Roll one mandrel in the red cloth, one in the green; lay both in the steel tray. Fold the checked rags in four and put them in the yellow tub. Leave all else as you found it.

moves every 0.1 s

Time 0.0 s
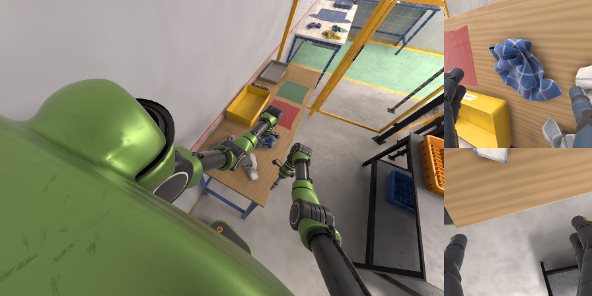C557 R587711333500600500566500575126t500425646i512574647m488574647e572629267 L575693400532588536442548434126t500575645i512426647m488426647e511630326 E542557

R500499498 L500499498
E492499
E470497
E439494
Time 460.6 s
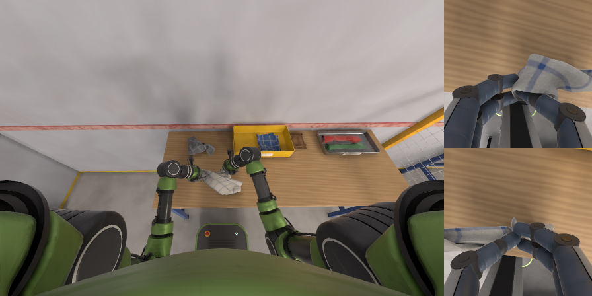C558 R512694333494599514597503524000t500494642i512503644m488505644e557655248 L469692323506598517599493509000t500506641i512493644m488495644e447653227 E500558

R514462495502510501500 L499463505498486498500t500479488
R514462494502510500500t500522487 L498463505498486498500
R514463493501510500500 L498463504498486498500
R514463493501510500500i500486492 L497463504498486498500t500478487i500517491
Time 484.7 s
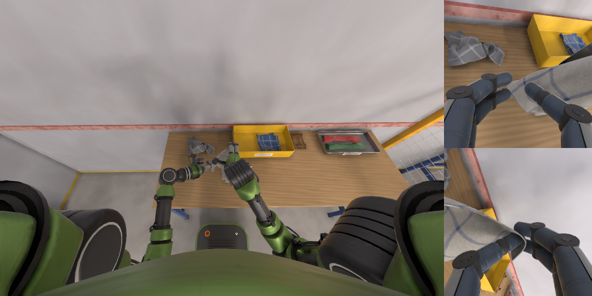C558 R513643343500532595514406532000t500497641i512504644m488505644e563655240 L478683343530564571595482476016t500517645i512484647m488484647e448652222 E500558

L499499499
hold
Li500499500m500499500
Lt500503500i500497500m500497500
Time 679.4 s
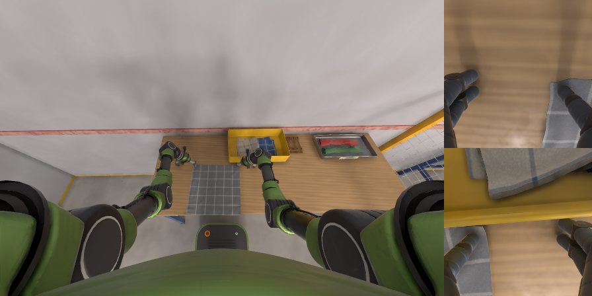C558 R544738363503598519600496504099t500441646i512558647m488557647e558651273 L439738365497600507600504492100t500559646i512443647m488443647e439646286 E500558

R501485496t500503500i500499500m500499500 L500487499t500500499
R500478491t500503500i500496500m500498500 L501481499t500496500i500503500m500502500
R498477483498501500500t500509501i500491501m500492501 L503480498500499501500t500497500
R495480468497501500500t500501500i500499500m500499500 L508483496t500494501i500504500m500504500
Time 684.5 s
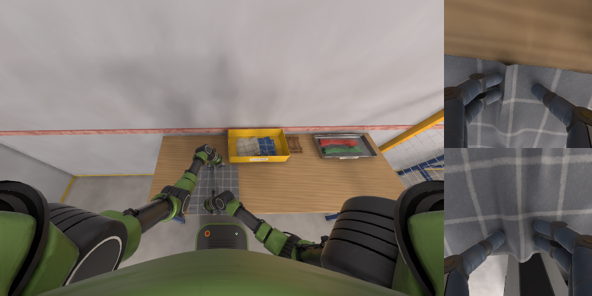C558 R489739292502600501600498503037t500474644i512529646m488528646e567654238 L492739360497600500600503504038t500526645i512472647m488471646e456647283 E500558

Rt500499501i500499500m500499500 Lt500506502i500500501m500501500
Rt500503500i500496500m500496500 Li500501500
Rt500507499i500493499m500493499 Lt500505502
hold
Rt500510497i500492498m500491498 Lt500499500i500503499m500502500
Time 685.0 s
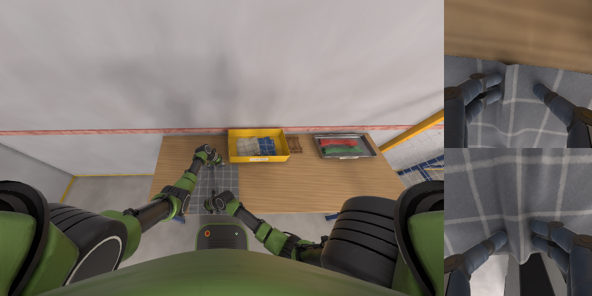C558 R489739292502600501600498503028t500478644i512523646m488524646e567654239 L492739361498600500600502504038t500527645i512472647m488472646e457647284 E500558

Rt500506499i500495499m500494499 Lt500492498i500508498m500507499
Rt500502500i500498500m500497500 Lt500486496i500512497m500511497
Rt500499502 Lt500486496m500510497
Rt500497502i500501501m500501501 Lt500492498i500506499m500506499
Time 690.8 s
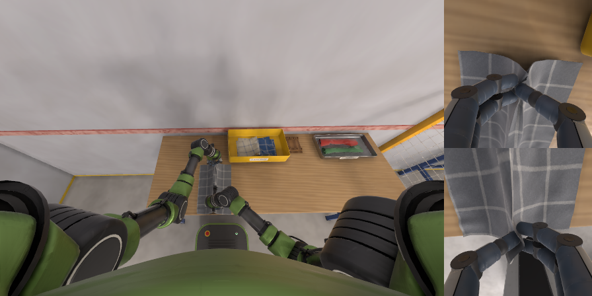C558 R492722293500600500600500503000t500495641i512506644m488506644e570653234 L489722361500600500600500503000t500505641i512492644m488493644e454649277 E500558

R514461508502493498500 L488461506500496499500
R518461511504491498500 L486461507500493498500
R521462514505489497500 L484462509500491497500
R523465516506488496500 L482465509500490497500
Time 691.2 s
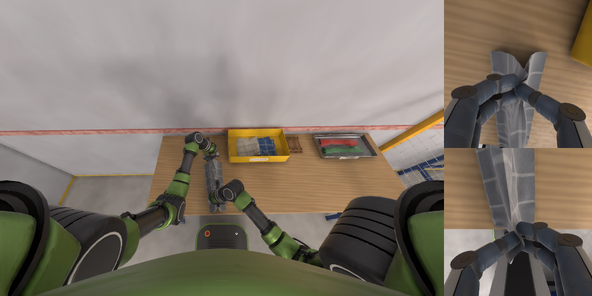C558 R497710296501600504599498512000t500495641i512506644m488506644e571653231 L485710363502600501599498510000t500505641i512492644m488493644e452650276 E500558

R524470519506486495500 L482470508501489497500
R524475521506486495500 L481475507501489497500
R524483522506486495500 L482482506502489497500
R523489522505486495500 L483488505502489497500
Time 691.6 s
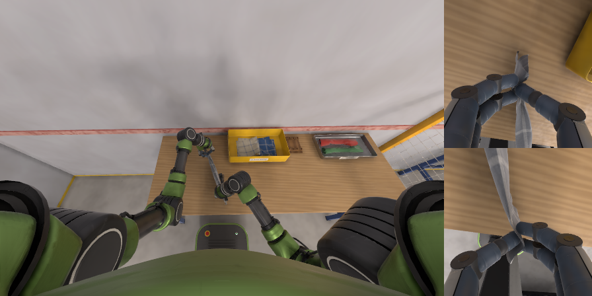C558 R507701305505599513595491530000t500495641i512506644m488506644e568653230 L478701366506600503597493524000t500505641i512492644m488493644e450650275 E500558

R522493524505486494500i500483491 L484493504502488497500
R522495525506486494500 L485495504503488497500
R521496527506486494500 L485496502503488497500
R521496528506486494500 L485496501504487497500
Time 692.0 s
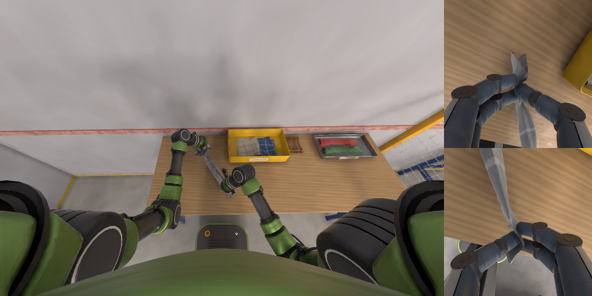C558 R514699314509597521588483545000t500495641i512506644m488506644e564654233 L473699368509599507592489538000t500505641i512492644m488493644e448651272 E500558

R521496530507486494500 L486496500504487497500
R521497531507485494500 L487496500504487497500
R520498533507485494500 L488497499504486498500m500516492
R519498535508484494500 L489497499505486498500
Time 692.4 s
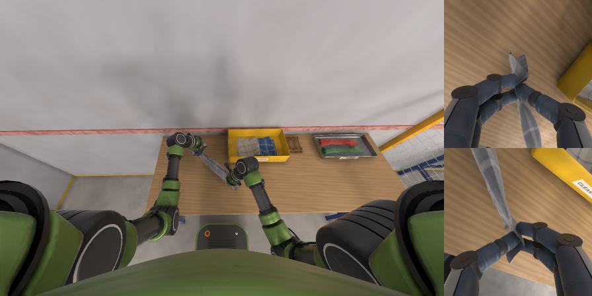C558 R522698326510595531577473558000t500495641i512506644m488506644e561655238 L468698368511598513584484551000t500505641i512492644m488494644e447653266 E500558

R518498537508484494500 L490498497506485498500
R518497538508484494500 L491498496507485498500
R517498539508483494500 L493498495507484498500
R516498540509483494500 L495499495507484499500
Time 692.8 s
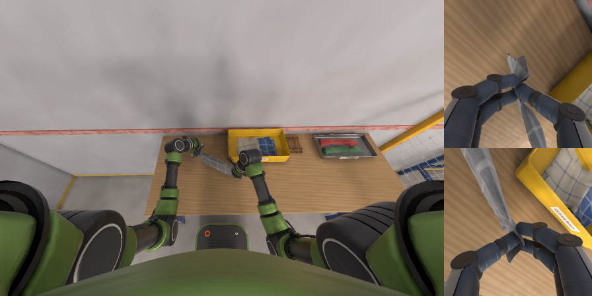C558 R528698340509591541562462569000t500495641i512506644m488506644e558655246 L465698368510597523573477565000t500505641i512492644m488494644e447654258 E500558

R514499540509484494500t500520488 L496499495506485499500
R512499537508485495500 L498499495506486499500
R509499530506488496500 L499499495505488500500
R506499523505490497500 L500499496505491500500t500480488
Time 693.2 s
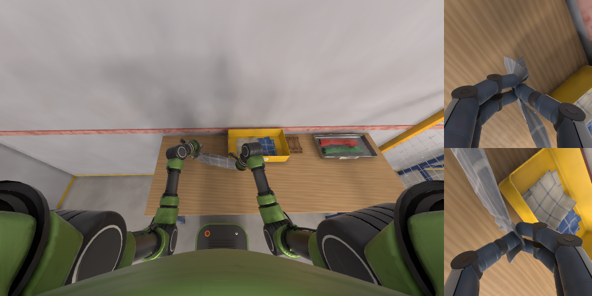C558 R531698352506586550547453575000t500495641i512506644m488506644e556655253 L464697366507595530561472574000t500505641i512492644m488494644e447655251 E500558

R504500513 L500499497503494500500
hold
hold
R500499499
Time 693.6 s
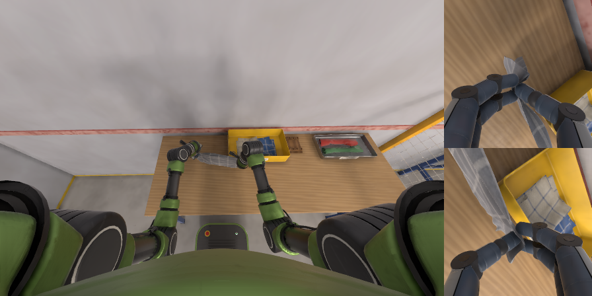C558 R532698355505585552544451575000t500495641i512506644m488506644e555654256 L464697366506594532559471576000t500505641i512492644m488494644e447655248 E500558

hold
hold
hold
R500499499
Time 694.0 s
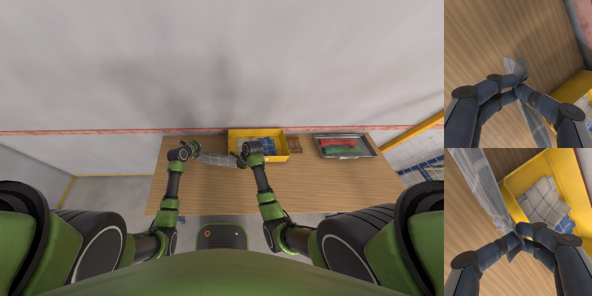C558 R532698355505585552544451575000t500495641i512506644m488506644e555654256 L464697366506594532559471576000t500505641i512492644m488494644e447655248 E500558

R500499498
hold
R500499498
hold
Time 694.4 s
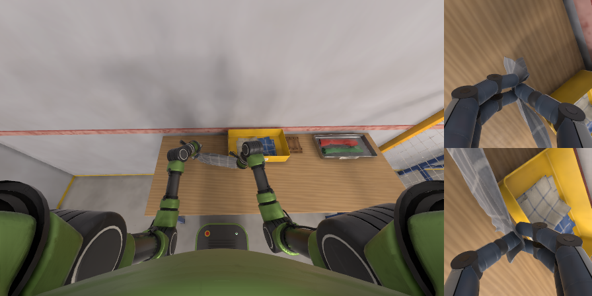C558 R532697355505585552544451575000t500495641i512506644m488506644e555654255 L464697366506594532559471576000t500505641i512492644m488494644e447655248 E500558

hold
hold
L500500499
R500503497500499500500 L500503496
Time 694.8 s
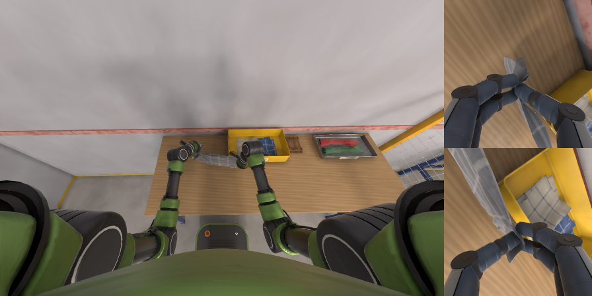C558 R532697355505585552544451575000t500495641i512506644m488506644e555654255 L464698366506594532559471576000t500505641i512492644m488494644e447655248 E500558

R500508494 L499508492
R500514490499498500500 L499514486500500501500
R500518487499497499500 L499518482500499501500
R500521485498497499500 L499522477
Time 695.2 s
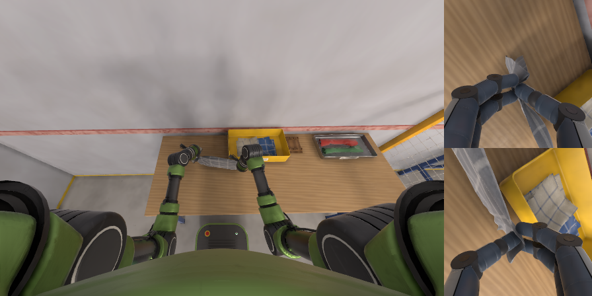C558 R532702352504586552542451577000t500495641i512506644m488506644e556655253 L464703362505595532558471576000t500505641i512492644m488494644e447655245 E500558

R500524483498497499500 L499524474500499501500
R500525481498497500500 L498525472
R499525480499497500500 L498524472501499501500
R499524479500497500500 L498524472
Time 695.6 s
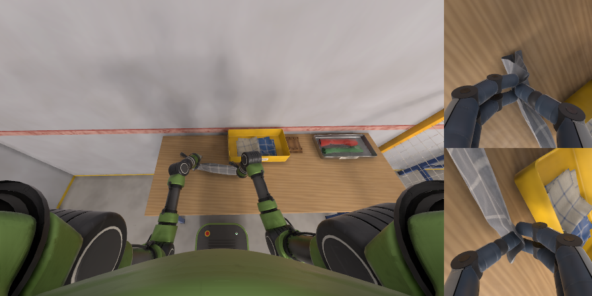C558 R531711346503587550539453579000t500495641i512506644m488506644e557655249 L463711353503595532558472576000t500505641i512492644m488494644e447654236 E500558

R499523478500496499500 L499524471500499501500
R500522478 L499523470
R499522477500497500500 L499522470499500501500
R499522477 L499522469499500501500
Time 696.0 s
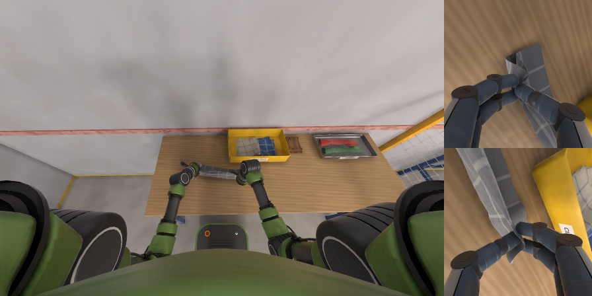C558 R531719338502587550535453581000t500495641i512506644m488506644e559655242 L463719343502595532558473577000t500505641i512492644m488494644e446653228 E500558

R499522476 L498521469499500502500
R500521475500499501500 L499521468498500501500
R499519474 L498520468498500501500
R499518473 L499519467
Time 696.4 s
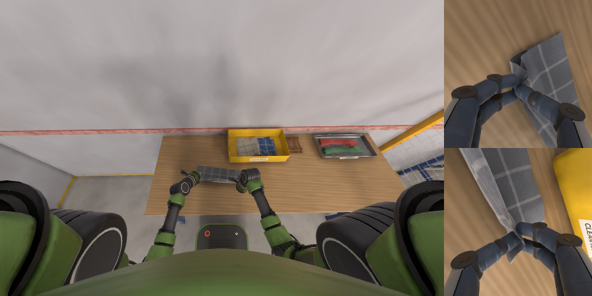C558 R531727330501587550535453581000t500495641i512506644m488506644e561654236 L462727332501595530558475577000t500505641i512492644m488494644e445652221 E500558

R499517472 L499517466499500501500
R500516471500500501500 L499516466499499501500
R499515470 L499514466
R499512471 L499512467500499500500
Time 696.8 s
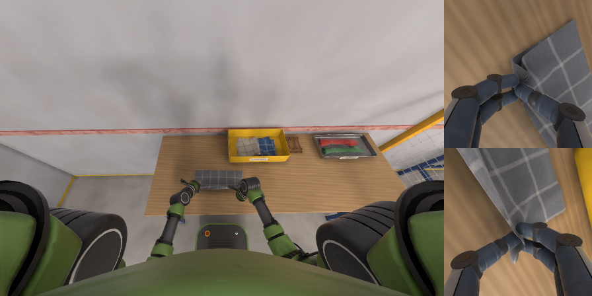C558 R530732320500587550535453581000t500495641i512506644m488506644e563653229 L462732321500596529558476578000t500505641i512492644m488494644e444649213 E500558

R499510472500501501500 L499510470
R500508477 L499508475500499500500
R500506483 L499506481
R500503489 L499503489
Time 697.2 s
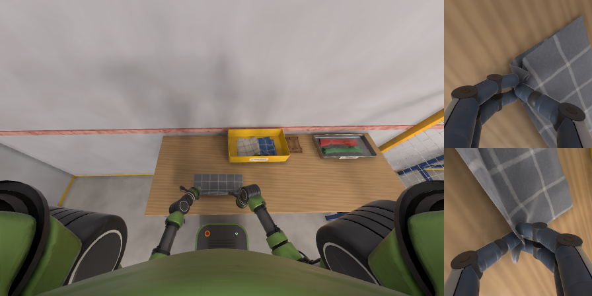C558 R530735313500587550537453581000t500495641i512506644m488506644e567652224 L462735313500596529557476579000t500505641i512492644m488494644e442646207 E500558

R500501495500500501500
hold
L500500500
hold
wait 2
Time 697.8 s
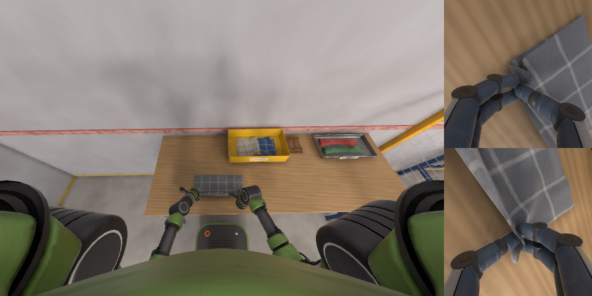C558 R530735312499587550537454581000t500495641i512506644m488506644e567651222 L462735312500596529557476579000t500505641i512492644m488494644e442646206 E500558

R500500497t500518490i500485493m500485493 L500500497t500482490i500516493m500515493
R500500494t500515492i500487494m500488494 L500500494t500484492i500514494m500513494
R500500492t500510496i500492497m500492497 L500500492t500490495i500510496m500509496
R500500492t500498501i500502501m500502501 L500499492t500502501i500499500m500498500
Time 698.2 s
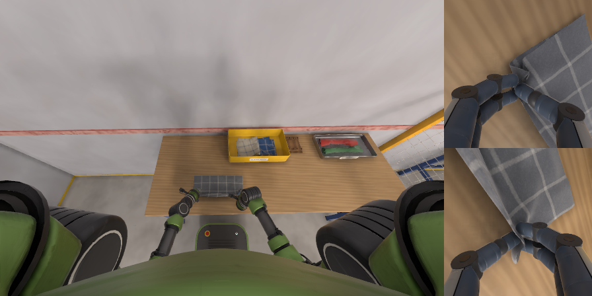C558 R530735310499587550537454581000t500494642i512506644m488506644e568651221 L462735310500596529557476579000t500505641i512492644m488493644e442645205 E500558

R500500492t500489503i500510502m500510502 L500500491t500511504i500492502m500491502
R500500492t500488503i500510502m500510502 L500500491t500513504i500491502m500490502
R500500491t500486503i500512502m500512502 L500501491t500515503i500489502m500488502
R500500491t500493502i500506501m500506501 L501500492t500507501i500495501m500494501
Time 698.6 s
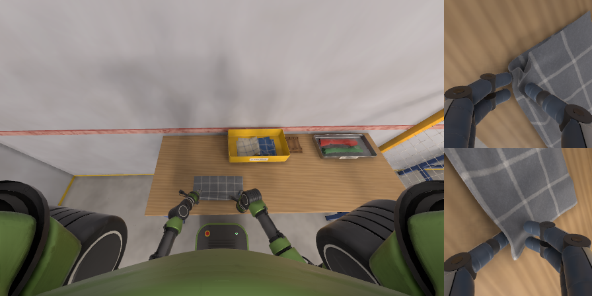C558 R530735308499587550537454581019t500481645i512517646m488517647e569650220 L461736307500596529557476579020t500519645i512482646m488483646e441644203 E500558

R500500492t500494501i500507501m500506501 L501500492t500506500i500494500m500494500
R500500492t500496500m500504500 L500500491i500496500m500496500
R500500492t500494500i500506500m500506500 L500501491t500505500i500494500m500494500
R500500492t500496500 L500501492
